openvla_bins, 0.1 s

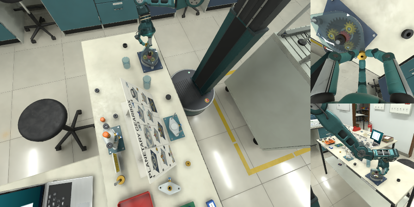R -55 -383 901, -6 37 93, -43 -85 31, 20, tips 0 -18 152, 15 9 151, -16 9 151. Base. Camera 787, 6 -37 -93

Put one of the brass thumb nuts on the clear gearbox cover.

128 128 128 128 128 128 9 128 128 128 129 129 129 128 128 128 128 128 128
